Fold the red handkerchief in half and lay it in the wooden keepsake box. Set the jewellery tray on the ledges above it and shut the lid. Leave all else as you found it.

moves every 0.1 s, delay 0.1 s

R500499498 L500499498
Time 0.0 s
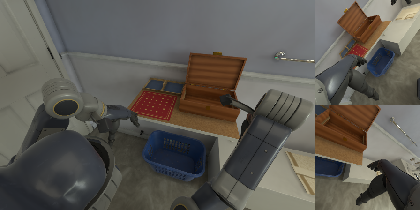C538 R579591327500600500563500577096t515488623i521606624m504606625r487607622l472604602e525594269 L474590329500600500437500423096t515512623i521394624m504394625r487393622l472396602e407595290 E540538

Lm500502500
Li498500500m500519499r500511501l500502501
Li496500500m500544485r500542494l502524507
Li495500500m501555462r502563467l506554496
R500500499 Lm502540457r503550448l507561468
Li498500500m502517470l505538455
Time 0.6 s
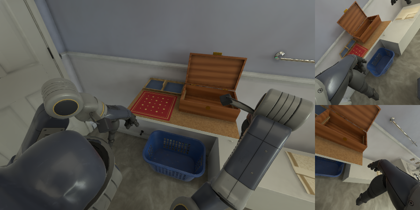C538 R579591327500600500563500577096t515488623i521606624m504606625r487607622l472604602e525594269 L474590329500600500437500423080t515512623i517394624m504440609r488438613l474424609e407595290 E540538

Lm501504488l501511465
Lm500501494l500500486
Lm500500495r500499495l501500495
Rm500498500 Ll501499497
Ri498500500m500481499r500489501l500498501 Lr500500498l501499499
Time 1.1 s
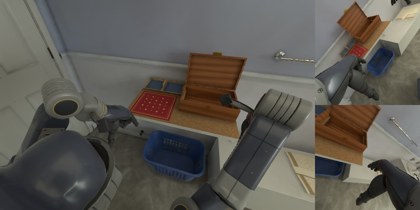C538 R579591327500600500563500577096t515488623i521606624m504606625r487607622l472604602e525594269 L474590329500600500437500423072t515512623i515394624m506457576r490460569l479462562e407595290 E540538

Ri496500500m500456485r500458494l502476507 Lr500500499l500499499
Ri495500500m502445462r502437467l506446496
Rm502460457r503450448l507439468
Ri498500500m502483470l505462455
Rl501489465
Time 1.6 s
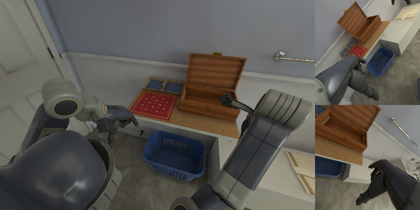C538 R579591327500600500563500577073t515488623i516605624m505547591r489543590l477549597e525594269 L474590329500600500437500423072t515512623i515394624m506456574r490460566l479461560e407595290 E540538

Rm500499494l500500486
Rm500500495r500501495l501500495
R500497499l501501497 L500497499
R500490499r500500498l501501499e500491500 L500491499e500492500
R501482498r500500499l500501499e500483500 L500483499e501484500
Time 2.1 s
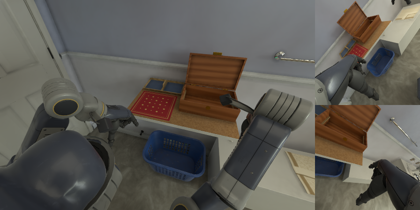C538 R579591327500600500563500577072t515488623i515605624m506544575r490540567l479538561e525594269 L474589329500600500437500423072t515512623i515394624m506456574r490460566l479461560e407594290 E540538

R501476498e500478501 L500476498e500477501
R500475498e500477502 L501474498e501477506
R500477498e500478501 L501476498e501480505
R500480499e500480500 L500479499e501481500
R500480499e500480500 L500479499e500480498
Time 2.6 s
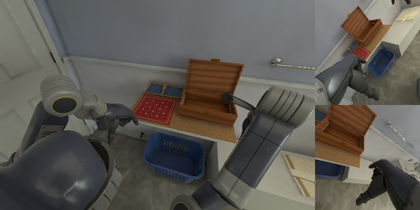C538 R579589327500600500563500577072t515488623i515606624m506544574r490540566l479539560e525593269 L474588329500600500437500423072t515512623i515394624m506456574r490460566l479461560e407593292 E540538

R500480498e500480499 L500480498e499479496
R500485498e499484497 L500485498e501485494
R500493498 L500493498
hold
R500499499 L500499499
